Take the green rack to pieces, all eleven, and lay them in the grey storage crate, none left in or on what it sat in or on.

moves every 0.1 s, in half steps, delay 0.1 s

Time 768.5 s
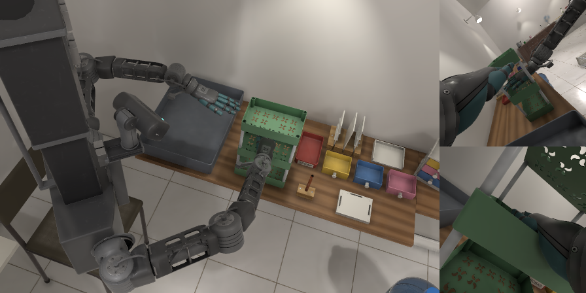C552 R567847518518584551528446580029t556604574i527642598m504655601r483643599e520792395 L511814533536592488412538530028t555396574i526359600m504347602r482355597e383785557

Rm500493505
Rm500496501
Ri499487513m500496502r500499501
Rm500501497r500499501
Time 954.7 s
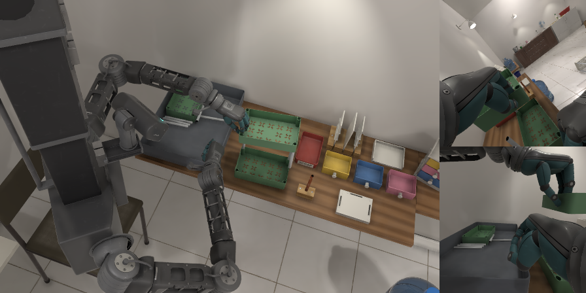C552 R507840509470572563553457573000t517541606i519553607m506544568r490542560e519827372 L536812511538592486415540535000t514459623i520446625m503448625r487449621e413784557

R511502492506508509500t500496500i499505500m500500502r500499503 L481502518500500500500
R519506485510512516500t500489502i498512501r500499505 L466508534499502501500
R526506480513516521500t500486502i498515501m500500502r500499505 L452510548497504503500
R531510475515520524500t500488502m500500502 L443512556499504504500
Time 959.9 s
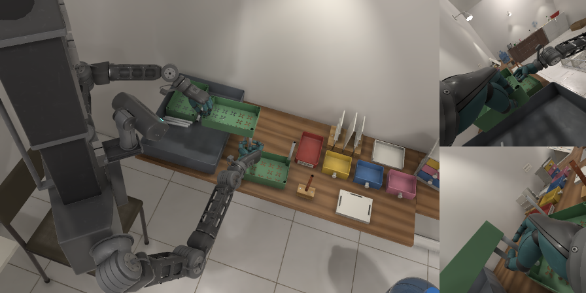C552 R552847525493512599600500507009t517530607i518564608m506544574r490540566e492853396 L501830545530594481415535539000t515459623i520446625m503448625r487449621e378795557

Rt500502500i501494500
Rt500502500i501495500
Rt500503499i500500499
Rt500503499
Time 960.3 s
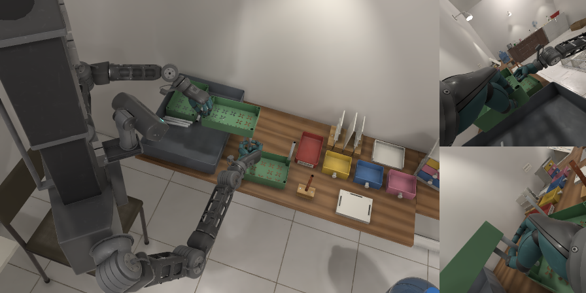C552 R553847525493512599600500507004t517532607i518559609m506544574r490540566e492853396 L500830545530594481415535539000t515459623i520446625m503448625r487449621e378795557

Rt500503500
Rt500503500
Rt500503500
Rt500499500
Rt501501498i501497498m500500499r500500499
Rt501504497i501494497m500500497r500500497
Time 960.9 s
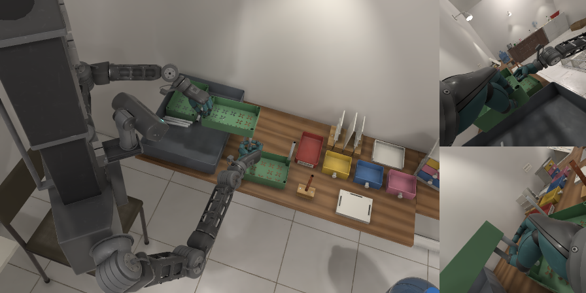C552 R552847525493512599600500507001t517536607i518560608m506544574r490540566e492853396 L501830545530594481415535539000t515459623i520446625m503448625r487449621e378795557

Rt501506497i501493497
Rm500500497r500500497
Rm500500497r500500497
Rm500500497
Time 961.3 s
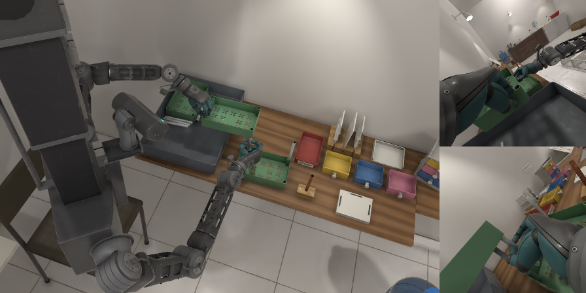C552 R552847525493512599600500507000t518536606i518558607m506544571r490540562e492853396 L500830545530594481415535539000t515459623i520446625m503448625r487449621e378795557

Rt501506497m500500497r500500497
R501502501t501507496i502492496m500500497r500501497
R506504500t501512494i502488494m500500497
R510506499t501514492i502487492m500500497r500501498
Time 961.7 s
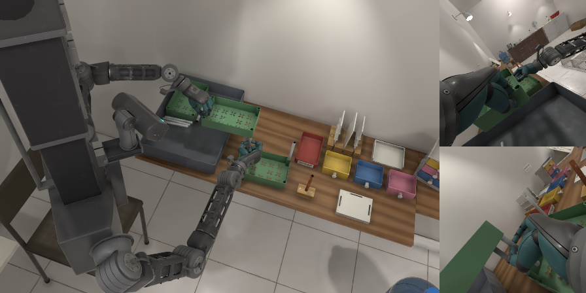C552 R553847525493512599600500507000t518536606i519558607m507544567r490541559e492853396 L500830545530594481415535539000t515458623i520446625m503448625r487449621e378795557

R504508499i503487492m500500497r500501498
R496510499t501515492i502487492m500501498 Lt502464479m502511494
R490508499m500501498r500501499
R489508500r500501499 Lm501510495
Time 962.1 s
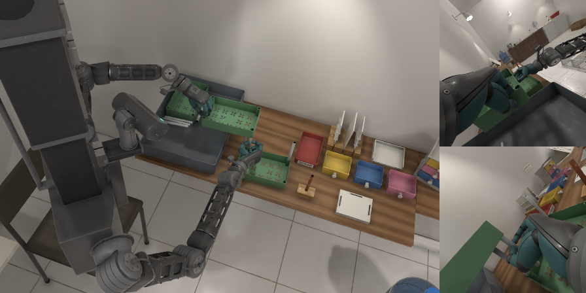C552 R553848525493512599600500507000t518537606i518558608m507545563r490542556e491853397 L501830545530594481415535539000t515459623i520446625m505448625r487449621e378795557

R496508499 Lm499508496
R504508499
R510508499 Lm500509495
R511508497
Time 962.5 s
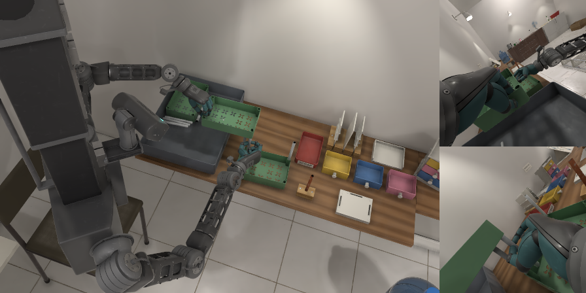C552 R553848525493511599600500507000t518537606i518558608m507545563r490543556e491854397 L501830545530594481415535539000t515458623i520446625m504448625r487449621e378795557

R504508499
R496508499
R490508499
R490510499
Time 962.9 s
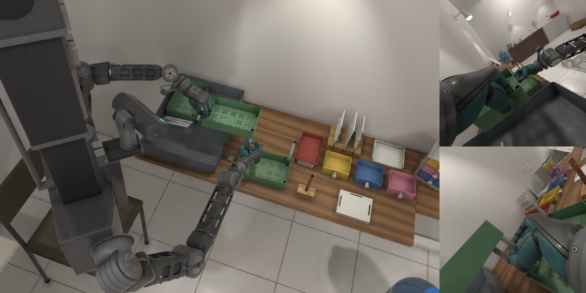C552 R553848525493512599600500507000t518537606i518558608m507545563r490543556e491853397 L501830545529594481415535539000t515458623i520446625m504448625r487449621e378795557

R497510500
R504510499
hold
R503508497
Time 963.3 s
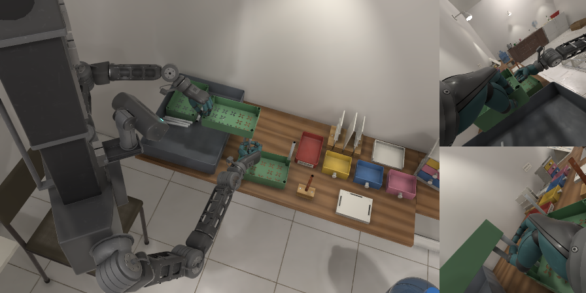C552 R552849525493511599600500507000t518537606i519558608m507545563r490543556e490854397 L501830545530594481415535539000t515458623i520446625m504448625r487449621e378795557

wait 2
R503508500
R507510499t501513493
R506510500
R499510499
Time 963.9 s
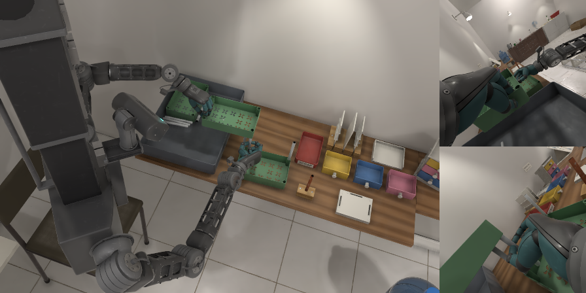C552 R553849525493511599600500507000t518537606i519558608m507545563r490543556e491853397 L501830545530594481415535539000t515458623i520446625m504448625r487449621e378795557

R490510499
R487510498
hold
R501510499
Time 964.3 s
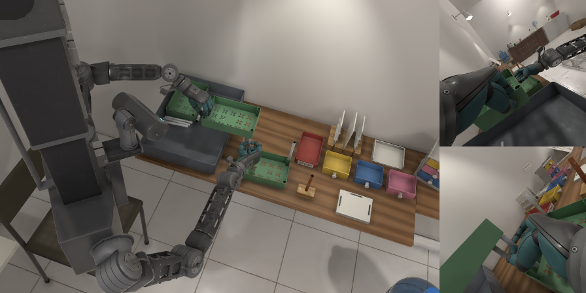C552 R552849525493511599600500507000t519537606i519558608m507545563r490543556e490854397 L501830545529594481415535539000t515459623i520446625m504448625r487449621e378795557

R507510499
R511510497 L500500497500500500500
R507510499
R499510499
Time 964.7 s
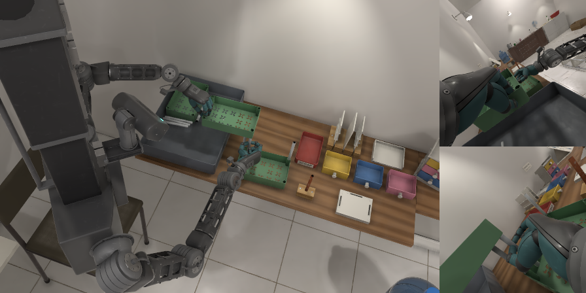C552 R553849525493511599600500507000t518537606i519558608m507545563r490543556e490853397 L501830545529594481415535539000t515458623i520446625m504448625r487449621e378795557

R492510497 L499500501
R487510498
hold
R501510499t500512493
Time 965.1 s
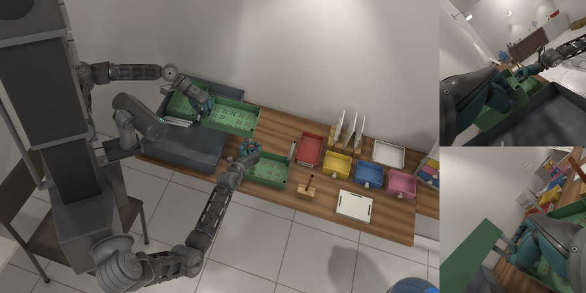C552 R552850525493511599600500507000t519537606i519558608m507545563r490543556e490854397 L501830545529594481415534539000t515459623i520446625m504448625r487449621e378795557

R504510499
R504508499
R501508499
hold
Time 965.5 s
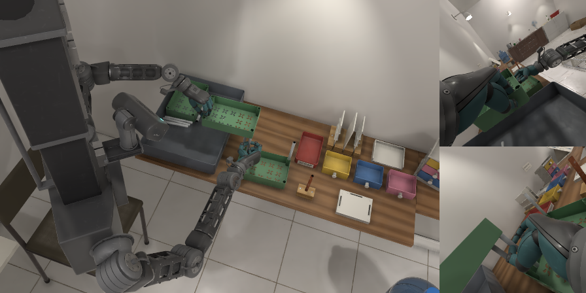C552 R552850525493512599600500507000t519537606i519558608m507545563r490543556e490854397 L501830545529594481415534539000t515458623i520446625m504448625r487449621e378795557

hold
R503508497
R507510499
Lt502465480m500510495r501505498
R497510497
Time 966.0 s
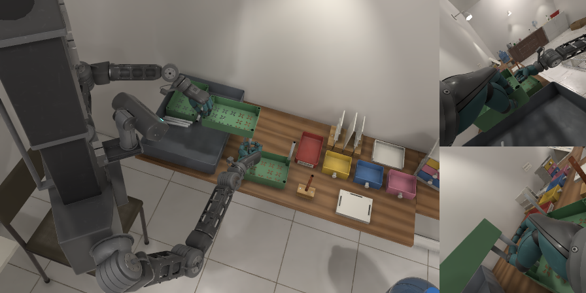C552 R553850525493511599600500507000t519537606i519558608m507545563r490543556e490854397 L501830545529594481415534539000t515458623i520446625m504448625r487449621e378795557

R492510497
R487510498
Rt499512494
R501510499
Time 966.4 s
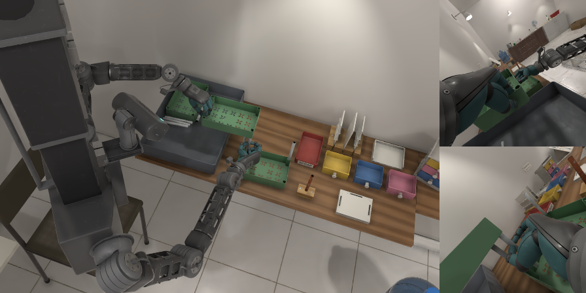C552 R552850525493512599600500507000t519537606i519558608m507545563r490543556e489854397 L501830545529594481415534539000t514459623i520446625m503448625r487449621e378795557

R509510497 Lt503464480i498528484m502510494
R511510497
hold
R499510499
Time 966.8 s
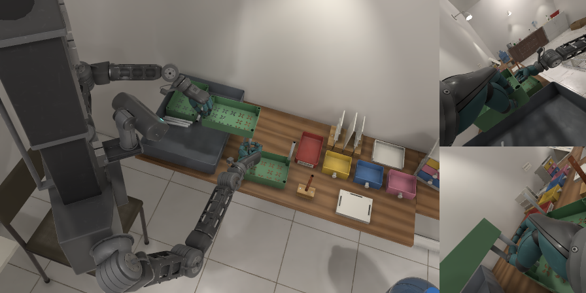C552 R553850525493511599600500507000t519537606i519558608m507545563r490543556e490854397 L501830545529594481415535539000t515459623i521446625m504448625r487449621e378795557

R490512499
R487510498
hold
R501510499
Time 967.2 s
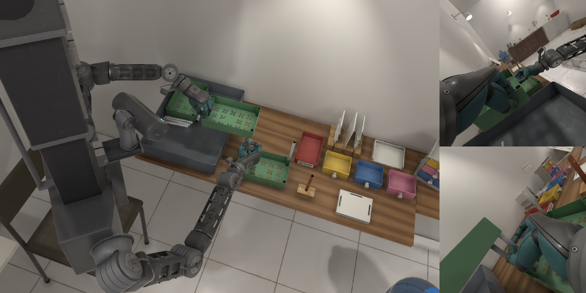C552 R552850525493512599600500507000t519537606i519558608m507545563r490543556e489855397 L501830545529594481415534539000t515459624i521446625m505448625r487450621e378795557

R504510499
hold
hold
R501510499
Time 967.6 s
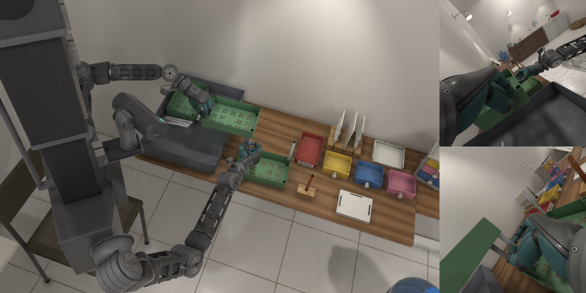C552 R552850525493511599600500507000t519537606i519558608m507545563r490543556e489854397 L501830545529594481415534539000t515459624i521446625m505448625r487450621e378795557

R504510499t498511494
R507510499i503488492
R501510499t498510495
R493510499
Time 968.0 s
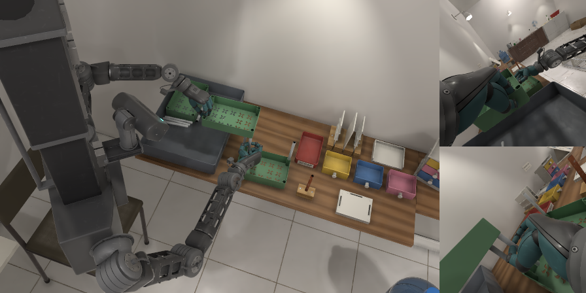C552 R553851525493511599600500507000t518537606i518558608m507545563r490543556e490854398 L501830545529594481415534539000t515459624i521446625m505448625r487450621e378795557

R487510498
R487510498
R496510499
R504510499
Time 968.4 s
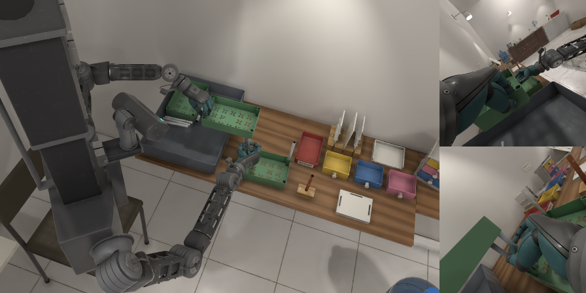C552 R551851525493512599600500507000t519537606i518558608m507545563r490543556e488855397 L501830545529594481415534539000t515459624i521446625m505448625r487449621e378795557

R510510499
R508510500
R501510499
R493510499
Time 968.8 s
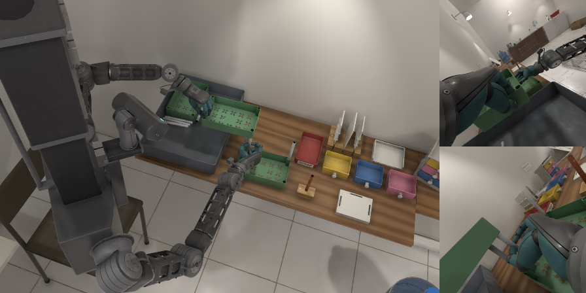C552 R553851525493511599600500507000t518537606i519557608m507545563r490543556e489854398 L501830545529594481415534539000t515459624i522446625m505448625r487450621e378795557

R487510498
R489510500
R496510499
R504510499
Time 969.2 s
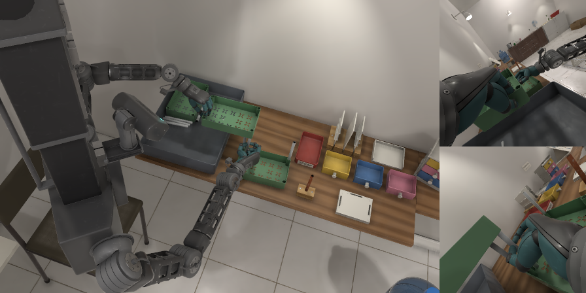C552 R551851525493512599600500507000t518537606i519557607m507545563r490543556e488855398 L501830545529594481415534539000t515459624i521446625m505448625r487450621e378795557

hold
hold
hold
hold
R504510499
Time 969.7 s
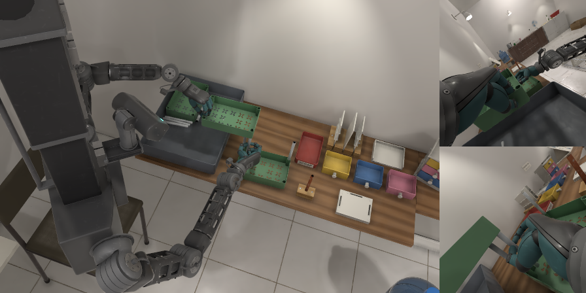C552 R552851525493512599600500507000t518537606i519557607m507545563r490543556e489855398 L501830545529594481415534539000t515459624i521446625m505448625r487450621e378795557

R507510499t498509495
R501510499
R493510499
R487510498
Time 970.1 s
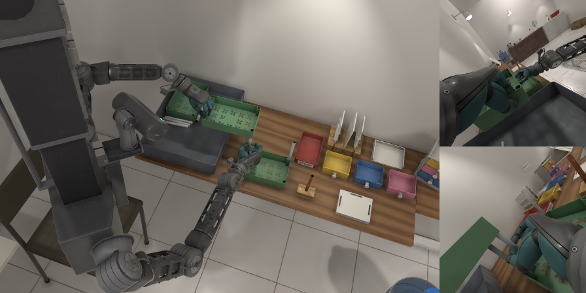C552 R553851525493512599600500507000t518536606i519557607m507545563r490543556e489854398 L501830545529594481415534539000t515459624i521446625m505448625r487450621e378795557

R487510498
R496512499
R506510500
R510510499
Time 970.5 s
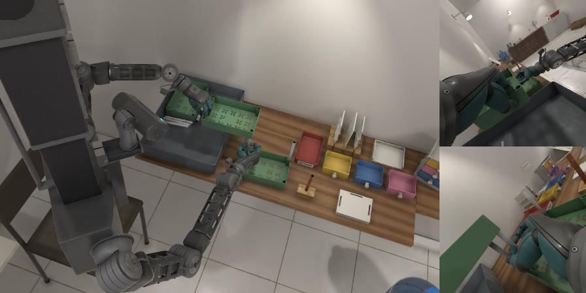C552 R552852525493511599600500507000t518536606i519557607m507545563r490543556e488855398 L501830545529594481415534539000t515459624i522446625m505448625r487449621e378795557

R510510499 Lt503464479m500509495r501506497
R501510499
R493510499
R487510498
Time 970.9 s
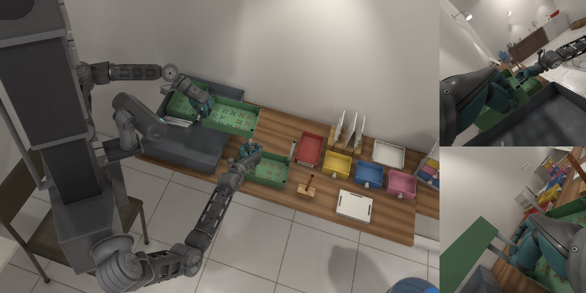C552 R553852525493512599600500507000t517536606i519557607m507545563r490543556e489854398 L501830545529594481415534539000t515459624i522446625m503448625r487450621e378795557

R487510498
R496510499
R504510499
hold
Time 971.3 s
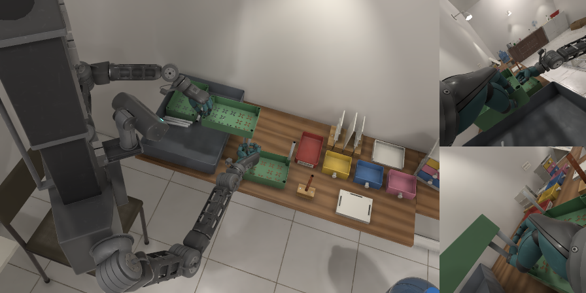C552 R552852525493512599600500507000t517536606i519557607m507545563r490543556e488855398 L501830545529594481415534539000t515459624i521446625m503448625r487450621e378795557

R501510499
hold
hold
R503510497t499513494i503487491
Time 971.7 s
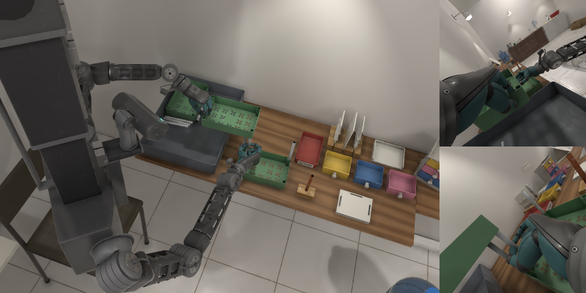C552 R552852525493512599600500507000t517536606i519557607m507545563r490543556e488855398 L501830545529594481415534539000t515459624i522446625m503448625r487450621e378795557

R509510497t500514493i503486490
hold
R496512499
R487512498
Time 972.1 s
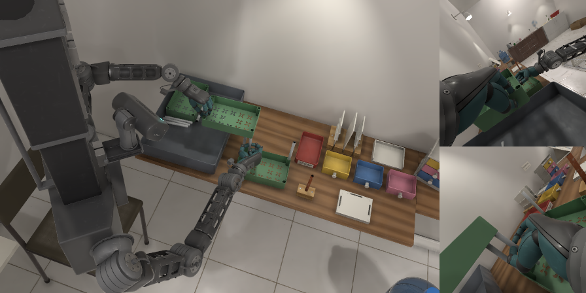C552 R553852525493512599600500507000t517536606i519557607m507545563r490543556e489854398 L501830545529594481415534539000t515459624i522446625m503448625r487450621e378795557

R484510498
R490510499
R501508499
R511502500
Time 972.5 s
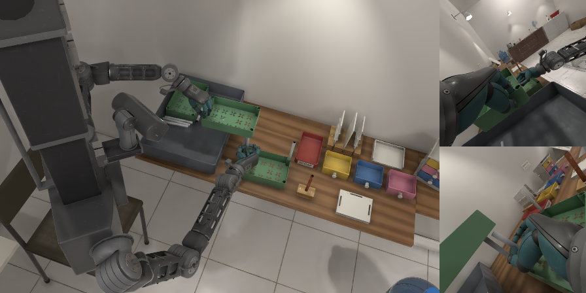C552 R551854525493512599600500507000t516537605i519557607m507545563r490543556e487856398 L500830545529594481415534539000t515459624i522446625m503448625r487450621e378795557

R517504500
R510506501
R497508500
R486508500t502512495
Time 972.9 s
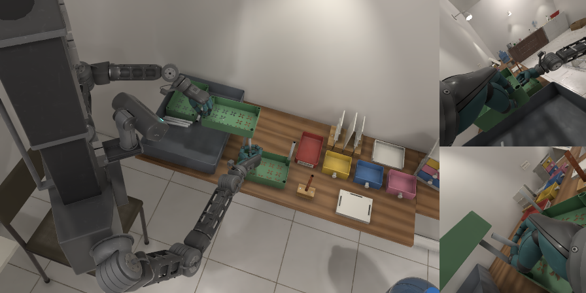C552 R553855525493512599600500507000t515537605i519557607m507545563r490543556e488855399 L501830545529594481415535539000t515459624i521446625m503448625r487450621e378795557

R484510501
R493508501
R504508501
R508506500
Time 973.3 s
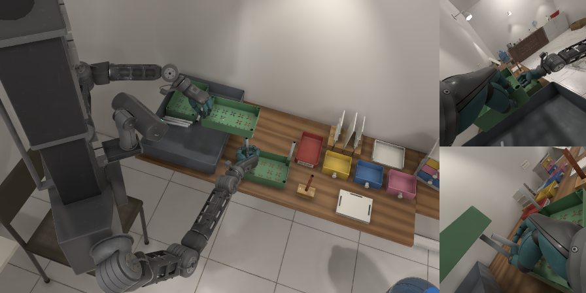C552 R551857525493512599600500507000t515537605i519557607m507545563r490543556e486856399 L500830545529594481415535539000t515459624i522446625m503448625r487450621e378795557

R506502500
hold
hold
Rt504512495i503485489
Rt504510496i503487490 L500492500t501470485i498523488m501507496
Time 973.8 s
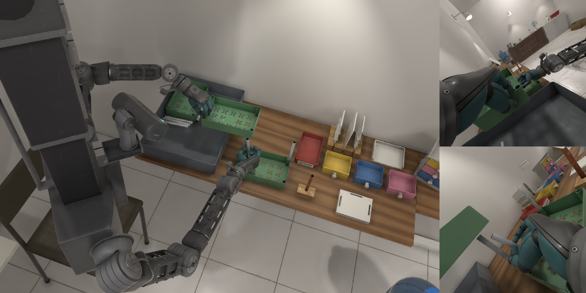C552 R552858525493512599600500507000t515537605i519557607m507545563r490543556e486856399 L500830545529594481415535539000t515459624i522446625m503448625r487450621e378795557

Rt503509497i502488491 L500480500t500476489i498520490m501506497r501505498
R499496499499500499500t503508498 L500456500t499479491i498518491m501505498r501504498
R499488496i502489492 L500430500t499482492i499517492m501504498
R497472491497498497500i498490493e527494476 L500410500t498483493i498516492m501503498
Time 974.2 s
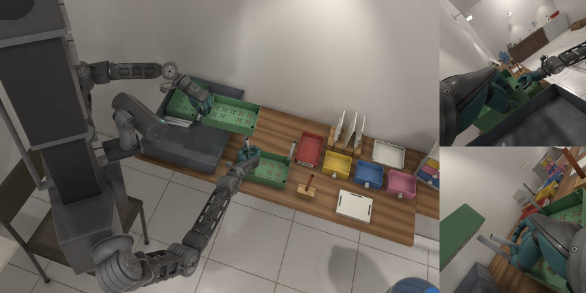C552 R552857525493512599600500507000t516537606i522557607m507545563r490543556e486856399 L500825545529594481415535539000t515459624i522446625m504448625r487450621e378794557

R496456484494498494500i497492495e551484461 L501400501t498484494i497514494
R496444479493496493500t503508496e557476455 L503404500t498485495i499514494m500502499r501504498
R493440479493496493500e553474459 L501416499t498486495i498515493r501503498
R486442483492494491500t502509495 L499438501i498514493
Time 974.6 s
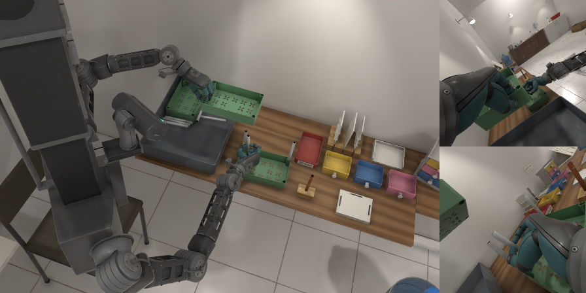C552 R551848522492516598600497508000t517536607i519556607m507545563r490543556e495853392 L501805545529594481415535539000t515461624i522447625m504448625r487449621e381792557

R479448487490492487500 L500458500e507486499
R472458494486490483500i500492495 L500478500i498513494
R463468503482488479500 L500490500
R456476510480486477500 Lt498486495
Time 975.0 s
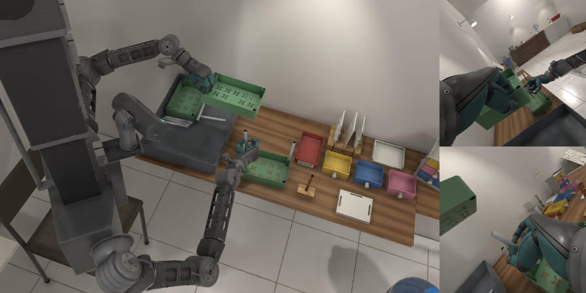C552 R547837519489525596598488514000t517536607i520557607m507545563r490543556e504847386 L501795545529594481415534539000t515461624i522447625m504447625r488448621e383789557

R453484512479486476500 L500500500
R450486515478486474500
R450484515476486473500 Lt499486495
R450484515476486473500e530442510
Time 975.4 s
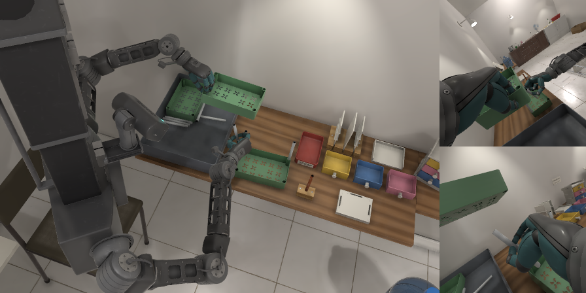C552 R536833522485542590593474527000t518535607i519557607m507545563r490543556e510838385 L501795545529594481415534539000t515461624i523447625m504447625r488448621e383789557

R450486515476486476500
R452490519476486476500
R452498522478486474500
R456508527478486474500
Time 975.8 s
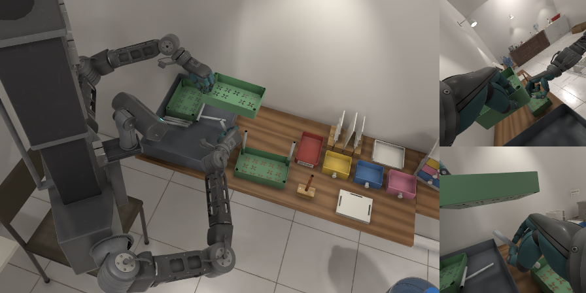C552 R526830526486559579583464542000t518535607i519557607m507545563r490543556e515827389 L501795545529594481415534539000t515461624i523447625m504447625r488448621e383789557

R462520532478486474500
R467532538476484473500
R469540542478484474500e488460551
R469542542478486474500
